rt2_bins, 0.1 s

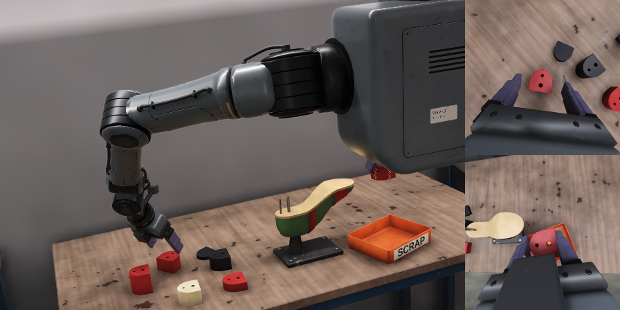R 450 -153 997, 56 10 -82, 16 -99 -1, 53. L 580 428 839, 36 -40 -85, -75 -66 -1, 81. Base. Camera -885 613 1524, 92 -25 -30, -29 -95 -10

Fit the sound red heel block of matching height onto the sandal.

0 126 121 112 128 128 130 136 128 128 128 128 128 128 35 128 128 128
